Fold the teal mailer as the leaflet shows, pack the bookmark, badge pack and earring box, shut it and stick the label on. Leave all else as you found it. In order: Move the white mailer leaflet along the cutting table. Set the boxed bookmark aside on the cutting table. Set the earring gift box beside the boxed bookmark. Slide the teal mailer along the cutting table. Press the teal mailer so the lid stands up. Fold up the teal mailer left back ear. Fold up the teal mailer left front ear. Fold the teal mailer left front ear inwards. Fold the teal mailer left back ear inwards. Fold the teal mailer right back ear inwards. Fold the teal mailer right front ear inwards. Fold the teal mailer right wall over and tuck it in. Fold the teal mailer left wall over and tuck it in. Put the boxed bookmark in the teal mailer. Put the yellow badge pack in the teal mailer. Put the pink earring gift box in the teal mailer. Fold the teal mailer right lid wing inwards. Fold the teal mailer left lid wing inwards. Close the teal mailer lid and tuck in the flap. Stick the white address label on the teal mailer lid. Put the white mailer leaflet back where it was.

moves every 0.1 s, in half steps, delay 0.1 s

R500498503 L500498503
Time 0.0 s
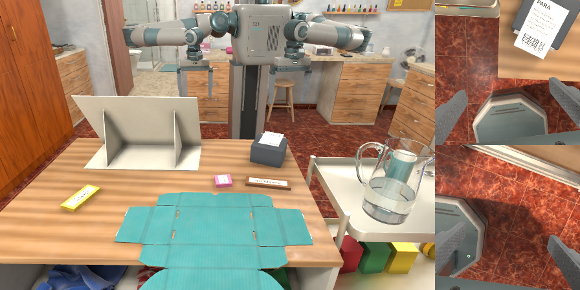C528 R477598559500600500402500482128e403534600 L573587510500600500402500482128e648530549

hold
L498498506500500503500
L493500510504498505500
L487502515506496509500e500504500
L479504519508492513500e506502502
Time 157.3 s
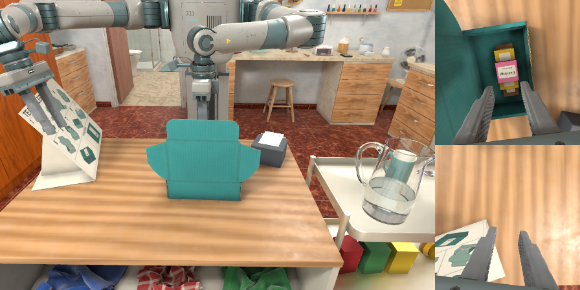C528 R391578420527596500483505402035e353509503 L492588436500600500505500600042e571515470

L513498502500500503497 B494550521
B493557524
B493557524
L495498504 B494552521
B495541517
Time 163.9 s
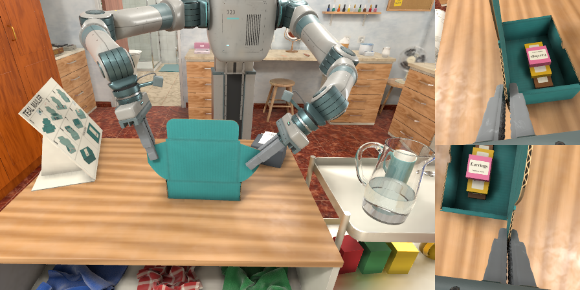C528 R457597416526597499495501400003e404517493 L524601412429571504505499600007e607543488

hold
hold
R500498503
L500498503500500500500
R500498503500500500507
hold
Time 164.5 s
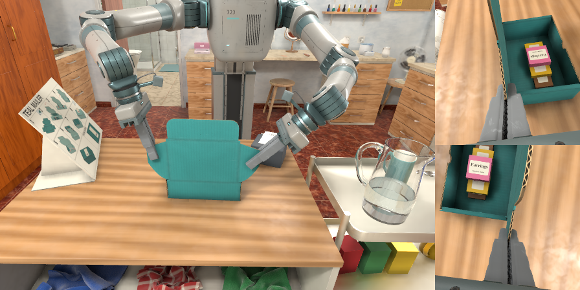C528 R457597416526597499495500400002e404517493 L524601412429571504505500600002e607544488

hold
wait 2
R502498504500512500500 L501498506500488500500
R503498510500524500500 L501498508500476500500
R505498514499540502500 L502498514500462500500
R505498516499550502500 L503498517500450500500
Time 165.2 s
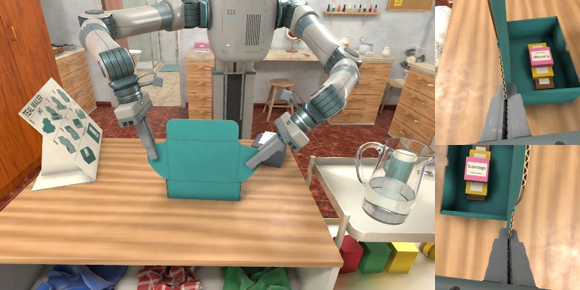C528 R457597416526597497487501401002e403517494 L524601413430571498496499600002e611545489

R507498518500556500500 L499498519500444500500
R507498518500558500500 L499498519500442500500
R510498517500560500500e486492512 L496498519500442500500
R510498517500562500500e491488508 L493500520500442500500e530512517
R511498516503562500500 L491500518502440501500e508530516
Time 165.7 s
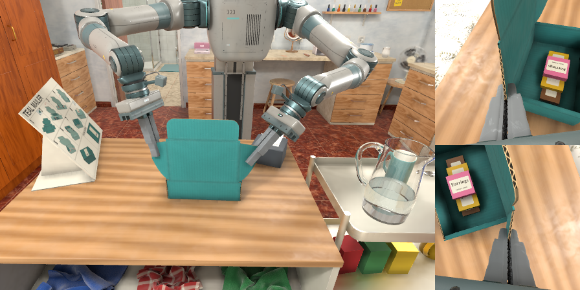C528 R459597420522597486449500414002e397516498 L524601416437571469457501590002e627546495

R512498514503562500500 L490500517502440501500e489546514
R515498513503560500500 L489500514502440501500
R515498513502560501500 L489500512500440500500
R516498512500560500500 L488500509500440500500
R517498510500560500500 L487500508502440501500
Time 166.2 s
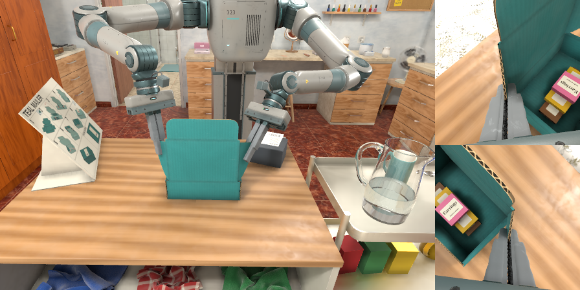C528 R461597422514597478417500445003e396514499 L521601419456571445423501563002e627554498

R518498509500560500500 L488498506502440501500
R520498507501560498500 L488498506500440500500
R520498507500560500500e529500474 L488498506500440500500
R520498507500558500500e529496474 L488498506500442500500
R518500509496550499500 L490500507494450501500
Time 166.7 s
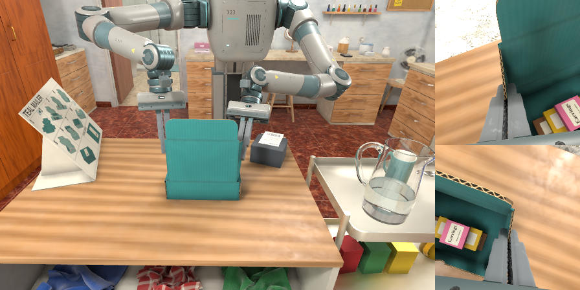C528 R464597423503597475401500486003e399515496 L518601420483571431403500524002e610564498

R514502511487540501500 L492504511489460502500
R510508520473524500500 L497508518475474504500e469534519
R507512528462512502500 L501512523463488503500
R503518532453504503500 L504516525453496503500
R503520532450500503500 L504520525450500503500
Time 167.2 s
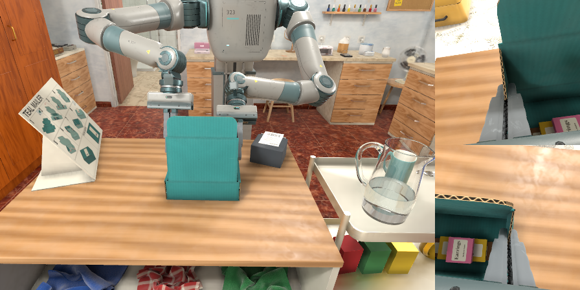C528 R466599427497591459400500509003e399516497 L517602423498558419400500502002e599570500

R503522530450500503500 L504522525450500503500
R503524530450500503500 L503524522450500503500e507550545
R504526525450500503500 L505524521450498503500e501546543
R503524522453500503500 L504524518453498503500e494540538
R504516515469500502500 L504518515466500502500
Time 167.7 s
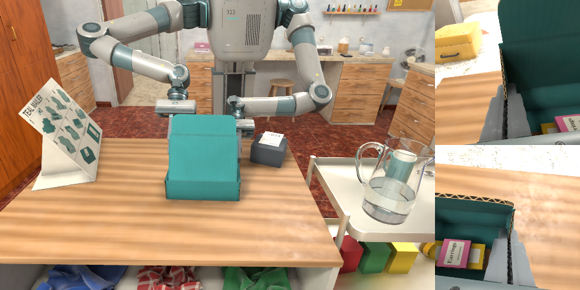C528 R467604432495570429400502508002e394528504 L517606427497525403400498502003e602582510

R503506510
R503500502494500501500
hold
R502498501
R502498501
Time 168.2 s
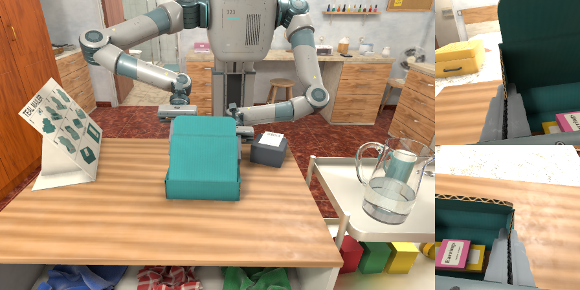C528 R467606434495561421400502508002e393535506 L517608428497514401400498503002e601585514

hold
R502498501502502501514
hold
hold
R502496501500500500500
R503482520
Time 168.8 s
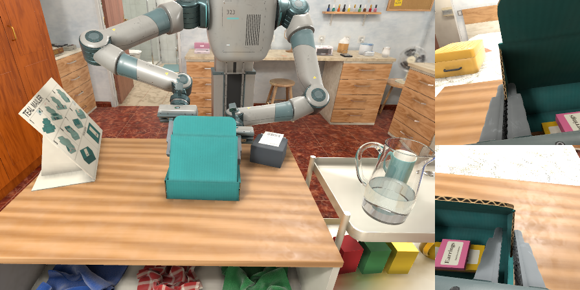C528 R467606434494562422400502509016e394535506 L517608428497514401400498503002e601585514

R505458551
R505436571502494504500e475470517
R498426570506484509500e467452525
R489426549513472517500e455430534
R477432528518458526500e450414545
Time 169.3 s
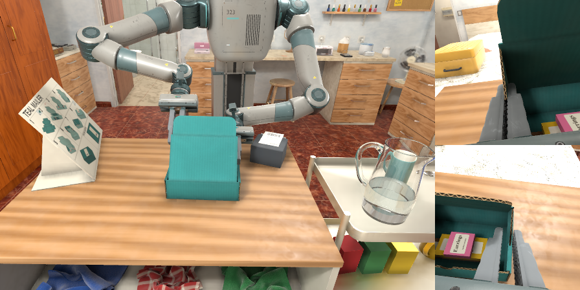C528 R467597443496563422400500505016e390531509 L517608428497514401400498503002e601585514

R474432511522450531500e449408549
R475432504523446532500
R484430498525444533504
R492430491525444533500
R506432485523444532508
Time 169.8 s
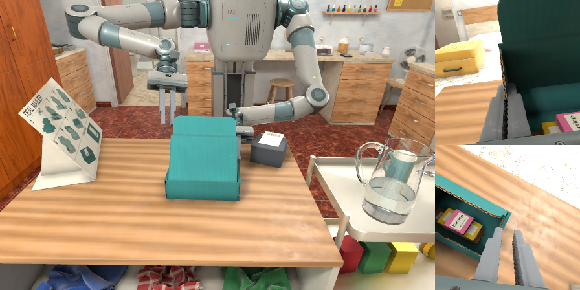C528 R462584446507574433407481470020e380513518 L517608428497514401400498503002e601585514

R521436478523444532500
R536446472525444533508
R547454467525442533500e555434432
R555464466525442533509
R558472466523444532500
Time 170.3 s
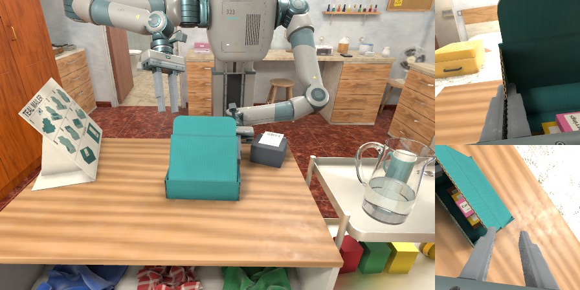C528 R466571441511587451433470432036e385499512 L517608428497514401400498503002e601585514

R561482468523444532508
R563492469523444532500
R567502470523446532511
R573514472522450531500
R583528472517460525506e617492419
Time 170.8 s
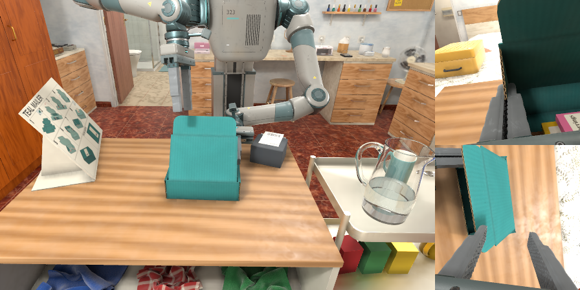C528 R478568433505596471474474407064e403489495 L517608428497514401400498503002e601585514

R593542469508474516500e613506427
R582540473
R553528485500496503500
hold
hold
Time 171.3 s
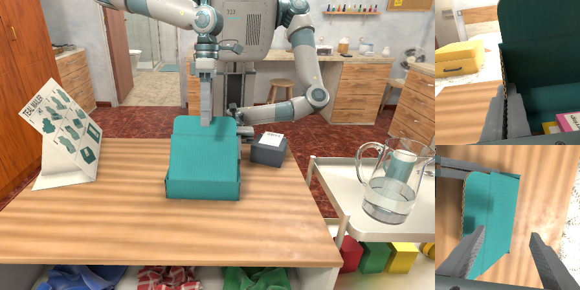C528 R495576427498598480495480402070e424490482 L517608428497514401400498503002e601585514

hold
R506510519501498498503
R509522534503496500517
R509540542513496499500
R507550538520498500511
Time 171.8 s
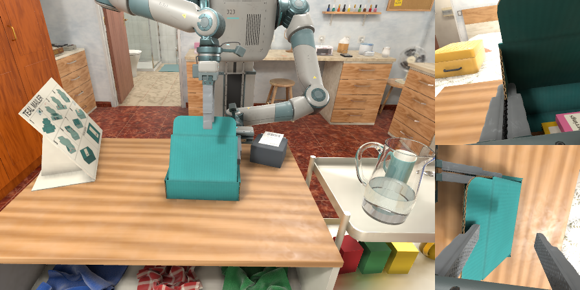C528 R496577429499598480496480402087e424491481 L517608429497514401400498503002e601585514

R506560529528498499500
R503566520531500498506
R500568507536500499500
R500564497540500500500e555554473 L502496497501498498500
R500560490543500499500
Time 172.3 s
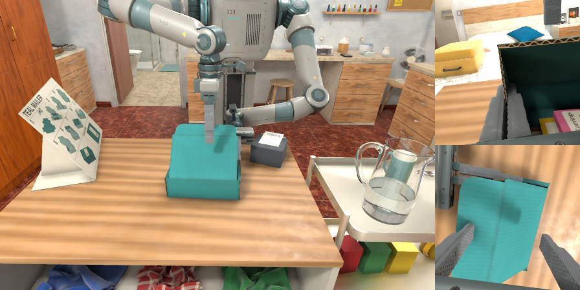C528 R497589434500600499496499400103e427499479 L517609429496514401400498503003e601586514

R499558487543500499503 L503492500
R501550488540500500500
R500542493540500500500
R500532497540500500500
R500526500538500498500
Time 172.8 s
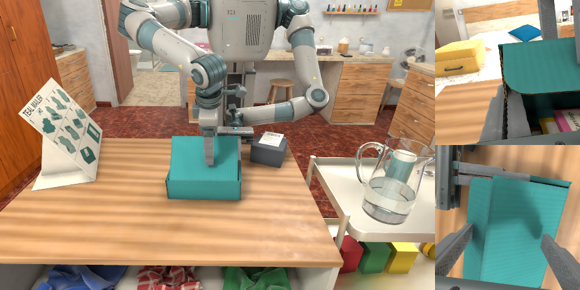C528 R497600432501595532497532405107e443512473 L517609428498514401400499502002e601586513

R502518501526500499500
R502510501513500499503
hold
hold
hold
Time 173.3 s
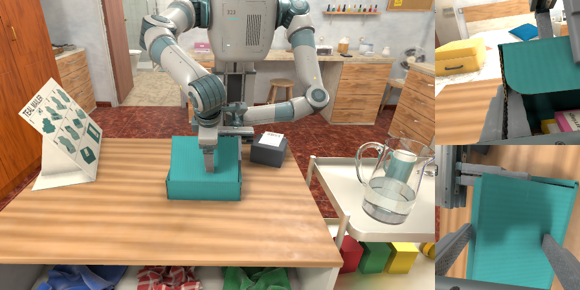C528 R497602431502587549497549413110e457520471 L518609428498515401400499502003e601586514

hold
hold
hold
L499494502499500502513
hold
hold
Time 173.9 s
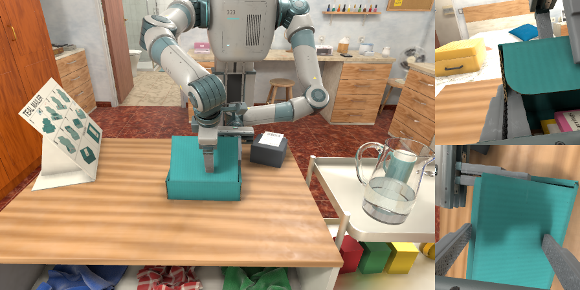C528 R497602431502587549497549413110e457520471 L517608428498515401400498502011e601586514

hold
L503500520
L502494554
L504488585e518520526
L504484605e519522529
